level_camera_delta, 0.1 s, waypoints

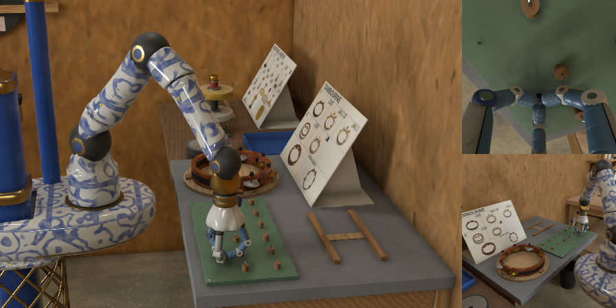R -11 835 1462, 0 100 0, 65 0 -76, 7, tips 0 -12 132, 11 6 132, -9 5 132. Base. Camera 1705, 0 36 93, 100 0 0

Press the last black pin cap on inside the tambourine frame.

R500480501500500500493t500503498i495498497m504497497 B500500500
